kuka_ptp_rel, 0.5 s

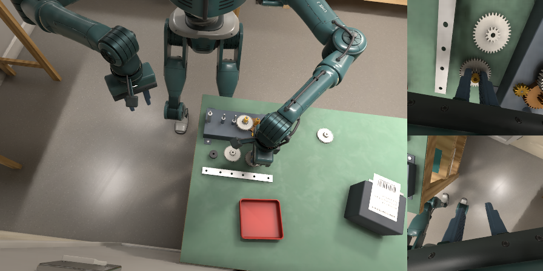R joints 98 41 -87 101 -83 97 -148, 460 -172 161, 1 0 -100, 48 -88 1, 37. L joints 86 31 -95 75 89 -82 -50, 553 183 25, 1 0 -100, -100 8 -1, 15. Torso joints 369. Base. Camera 815 -4 735, -42 3 -91, -4 100 5

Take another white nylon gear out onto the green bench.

L: PTP_REL {A1 -0.25, A2 -0.09, A3 -0.05, A4 -0.20, A5 -0.15, A6 0.24, A7 -0.12}
L: GRIP(28.9)
